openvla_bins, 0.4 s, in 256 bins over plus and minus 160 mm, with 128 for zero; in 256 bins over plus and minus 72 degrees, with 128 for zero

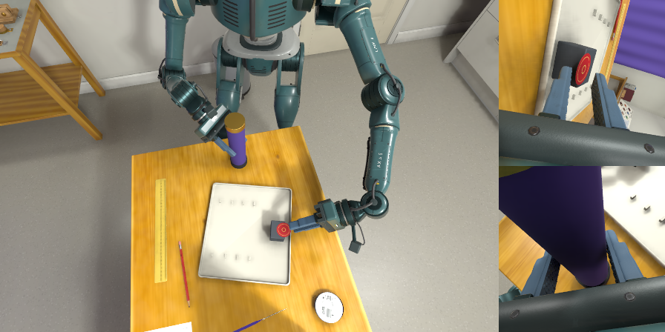R -37 -61 790, 68 66 32, -55 75 -36, 48. L 127 167 720, -87 34 35, -47 -42 -78, 24. Base. Camera 778, -2 -45 -89

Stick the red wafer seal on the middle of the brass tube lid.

128 128 128 128 128 128 90 120 131 132 127 128 128 55 128 128 128
